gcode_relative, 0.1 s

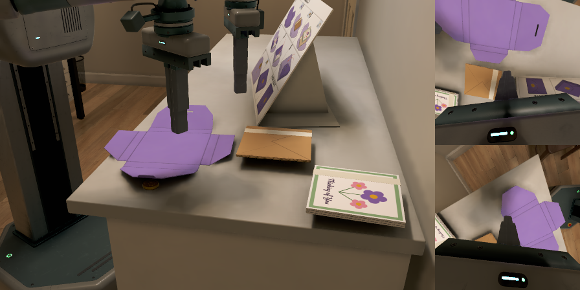R 700 -167 921, -1 0 -100, -98 20 1, 0. L 690 44 932, 0 0 -100, -72 70 0, 0. Base. Camera 1182 -692 1224, -54 72 -44, 80 60 -2

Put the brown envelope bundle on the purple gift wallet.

T1 G91 G1 X10.7 Y3.6 Z-4.9 A0.0 B0.0 C3.6 S0.5
T2 G91 G1 X8.9 Y-1.5 Z-8.4 A0.0 B0.0 C10.2 S0.3
